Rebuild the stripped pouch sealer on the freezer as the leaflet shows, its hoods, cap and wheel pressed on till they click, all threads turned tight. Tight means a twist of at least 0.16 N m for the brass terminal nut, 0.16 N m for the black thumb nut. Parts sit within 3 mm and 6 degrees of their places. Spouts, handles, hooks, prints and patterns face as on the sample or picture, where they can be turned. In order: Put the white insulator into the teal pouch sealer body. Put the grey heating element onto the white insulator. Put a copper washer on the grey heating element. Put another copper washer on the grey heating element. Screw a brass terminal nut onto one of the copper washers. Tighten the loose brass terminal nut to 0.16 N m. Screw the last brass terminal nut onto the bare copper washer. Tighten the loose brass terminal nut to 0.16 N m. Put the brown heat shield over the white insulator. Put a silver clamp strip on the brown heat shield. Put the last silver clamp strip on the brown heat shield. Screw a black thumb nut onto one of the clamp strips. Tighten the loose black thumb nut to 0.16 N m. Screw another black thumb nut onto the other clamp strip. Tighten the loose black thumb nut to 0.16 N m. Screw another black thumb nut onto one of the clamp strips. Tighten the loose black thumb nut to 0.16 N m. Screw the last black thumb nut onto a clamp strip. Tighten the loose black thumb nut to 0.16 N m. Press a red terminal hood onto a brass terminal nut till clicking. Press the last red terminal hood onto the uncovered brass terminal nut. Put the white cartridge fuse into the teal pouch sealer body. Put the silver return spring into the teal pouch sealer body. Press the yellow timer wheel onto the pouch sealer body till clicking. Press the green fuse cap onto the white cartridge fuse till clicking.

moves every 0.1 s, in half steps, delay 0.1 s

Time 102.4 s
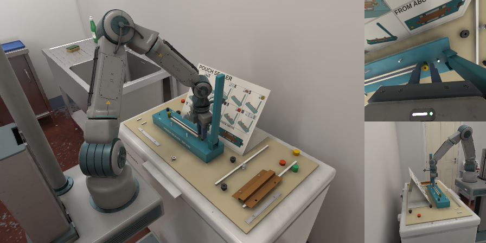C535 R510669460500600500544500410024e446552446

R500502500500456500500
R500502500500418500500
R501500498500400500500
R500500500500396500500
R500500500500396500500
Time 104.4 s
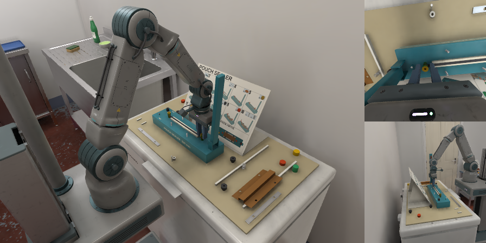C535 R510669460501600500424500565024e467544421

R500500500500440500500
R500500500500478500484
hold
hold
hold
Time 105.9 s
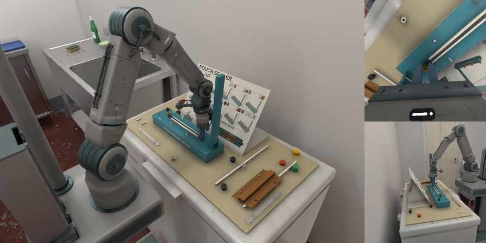C535 R510669460501600500516500599015e461545428

R500500500500604500500
R501500498500604500500
R501500498500604500500
R500500497500604500500
R500500497500604500500
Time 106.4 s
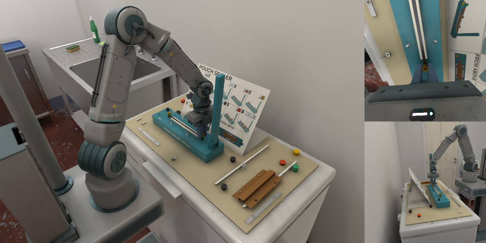C535 R510669460500600500591500541015e456547434

R500500497500604500500
R498500499500604500500
R498500499500604500500
R498500499500602500500
R498500499500602500500
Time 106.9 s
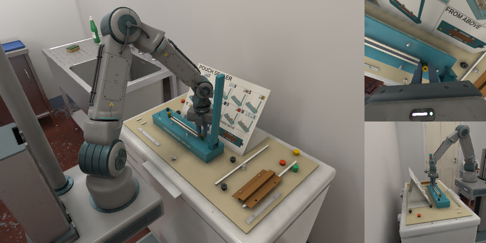C535 R510669460500600500585501448015e450549441

R498500499498596499500
R498500499498562499500
hold
hold
hold
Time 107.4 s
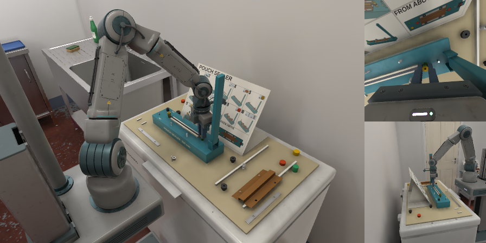C535 R510669460500600501544501410015e447552446

R498500499500500500510
hold
R501500498498498499500
hold
R500500500500476500500
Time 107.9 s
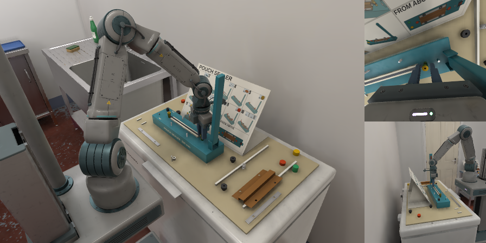C535 R510669460500600500544500410025e447552446

R498500499500436500500
R501498498500406500500
R500498500500396500500
R500500500500396500500
R500500500500396500500
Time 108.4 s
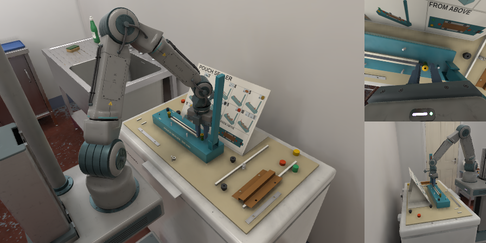C535 R510669460500600500592500461025e452548439

R500500500500396500500
R500498500500396500500
R500500500500396500500
R500500500500396500500
R500500500500396500500
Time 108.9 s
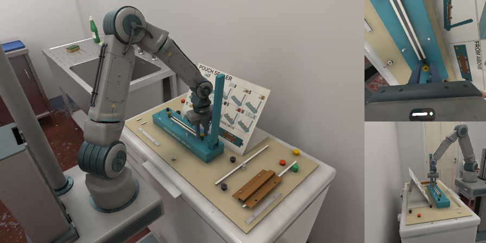C535 R510669460501600500578500563025e458546432

R500500500500398500500
R500500500500398500500
R500498500499396502500
R500498500499396502500
R501500498500396500500
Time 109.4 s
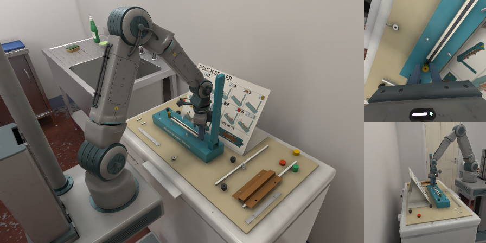C535 R510669460500600500492500600025e463545426

R501502498502396501500
R500500500500396500500
R500500500500396500500
R498500499500396500500
R500500500500420500500
